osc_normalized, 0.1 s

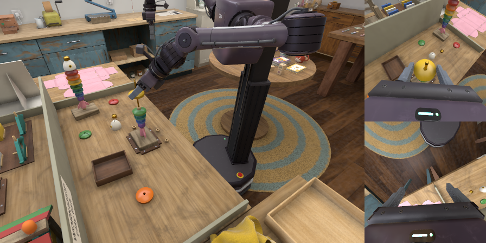R 460 -219 308, 1 -1 -100, -1 100 -1, 110. L 524 340 251, 66 -24 -71, -34 -94 1, 59. Camera 434 1017 626, -10 -78 -61, -99 12 0

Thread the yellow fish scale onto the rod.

[0.000, 0.000, 0.000, 0.000, 0.000, 0.000, -1.00, 0.001, 0.002, -0.088, 0.000, 0.000, 0.000, 0.04]
